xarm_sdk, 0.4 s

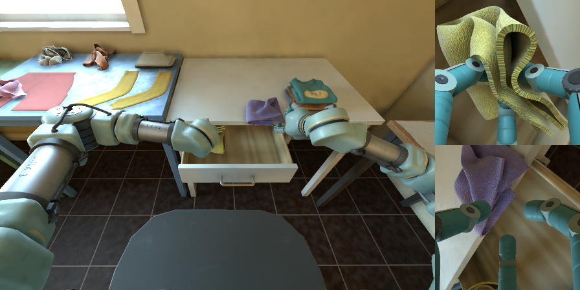R 570 -244 884, 79 0 -61, -61 0 -79, 36, tips 0 -26 146, 22 13 147, -22 13 147. L 564 40 823, 73 -1 -69, 69 -1 73, 13, tips 0 15 144, 13 -8 145, -11 -7 144. Base. Head 0 49. Camera 104 -1 1293, 66 0 -75, 0 -100 0
right.set_servo_cartesian([569.7, -244.0, 884.1, -127.8, 0.1, -89.9])
right.set_gripper_position(213)
right.move_thumb(0.0, -26.1, 146.3)
right.move_index(22.1, 13.1, 146.7)
right.move_middle(-22.1, 12.9, 146.6)
left.set_servo_cartesian([564.4, 39.6, 822.7, 133.3, 0.2, 89.3])
left.set_gripper_position(78)
left.move_thumb(0.0, 15.3, 144.4)
left.move_index(12.7, -7.9, 144.6)
left.move_middle(-11.1, -7.4, 144.0)
base.move(0.0, 0.0, 0.0)
head.move(0.1, 48.7)

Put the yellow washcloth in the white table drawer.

right.set_servo_cartesian([569.6, -244.0, 884.2, -127.8, 0.1, -89.9])
right.move_index(22.2, 13.3, 146.7)
right.move_middle(-22.1, 13.0, 146.6)
left.set_servo_cartesian([562.5, 39.9, 822.2, 133.9, 0.3, 89.5])
left.set_gripper_position(0)
left.move_thumb(0.0, 4.3, 139.4)
left.move_index(-1.9, 0.6, 136.1)
left.move_middle(1.4, 0.9, 136.5)
base.move(0.1, 0.0, 0.0)
head.move(-0.1, 48.7)
